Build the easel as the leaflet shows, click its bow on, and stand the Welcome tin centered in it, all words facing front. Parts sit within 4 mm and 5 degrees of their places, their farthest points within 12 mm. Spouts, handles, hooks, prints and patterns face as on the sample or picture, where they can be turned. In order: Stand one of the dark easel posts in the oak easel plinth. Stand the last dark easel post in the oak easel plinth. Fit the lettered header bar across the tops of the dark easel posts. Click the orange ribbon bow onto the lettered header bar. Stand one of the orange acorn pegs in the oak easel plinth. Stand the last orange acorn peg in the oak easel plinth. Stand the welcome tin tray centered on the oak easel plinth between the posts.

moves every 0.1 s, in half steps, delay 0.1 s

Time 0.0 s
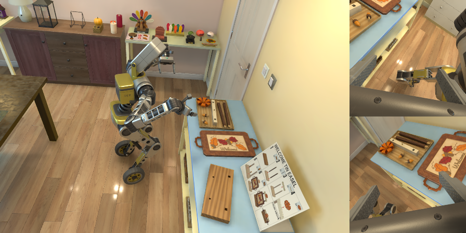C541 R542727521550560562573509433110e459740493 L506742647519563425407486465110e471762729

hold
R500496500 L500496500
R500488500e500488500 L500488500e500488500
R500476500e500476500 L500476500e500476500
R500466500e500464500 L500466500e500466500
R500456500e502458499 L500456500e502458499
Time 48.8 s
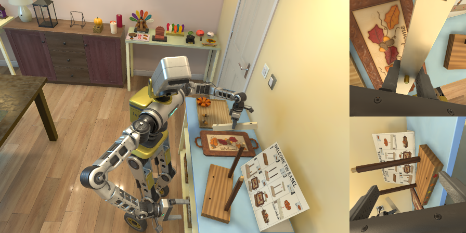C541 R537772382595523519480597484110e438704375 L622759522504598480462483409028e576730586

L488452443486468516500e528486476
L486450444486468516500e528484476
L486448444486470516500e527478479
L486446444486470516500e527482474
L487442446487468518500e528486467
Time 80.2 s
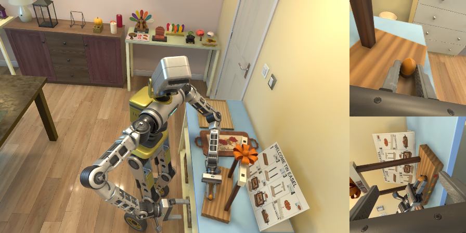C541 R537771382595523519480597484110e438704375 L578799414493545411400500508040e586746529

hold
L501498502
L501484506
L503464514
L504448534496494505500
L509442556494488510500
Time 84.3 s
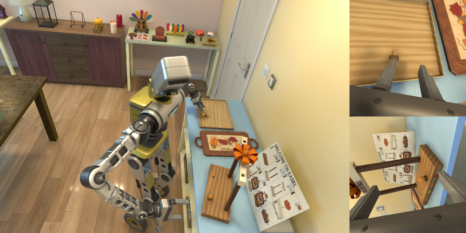C541 R537772382595523519480597484110e438704375 L580790602563576481474498403040e485751572

L509540518
L514524501
hold
hold
hold
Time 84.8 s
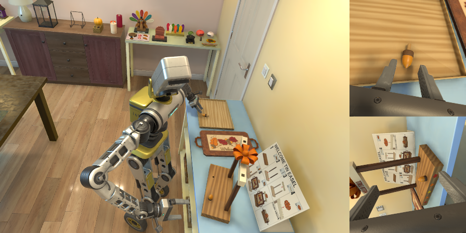C541 R537772382595523519480597484110e438704375 L581797606567573483476500403040e488754571

hold
L510512497500498500500
L521526493500496500500
L531536490500496500500
L534538491
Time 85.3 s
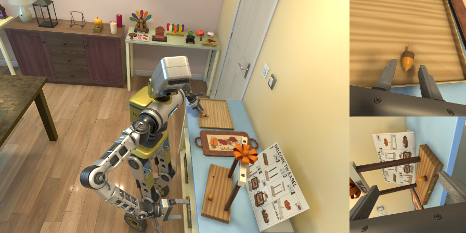C541 R537772382595523519480597484110e438704375 L585802605567573485478500402040e491756570

L529532494500498500500
L520522496e520516494
L512510496
hold
L500500500
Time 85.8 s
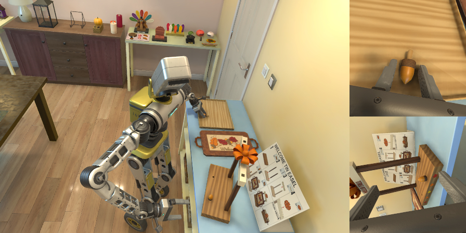C541 R537772382595523519480597484110e438704375 L590807604567573485479500402040e495759569

L500500500500500500460
hold
hold
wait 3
L499482498
L498460496498498501500
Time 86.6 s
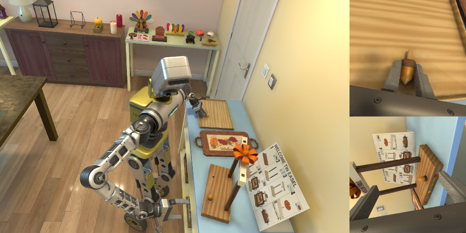C541 R537772382595523519480597484110e438704375 L590807604567573485479500402024e495759569

L493434488493494508500
L491416475487492514500
L489408465482488521500e491474530
L489408458476484524500
L496410450477482526500
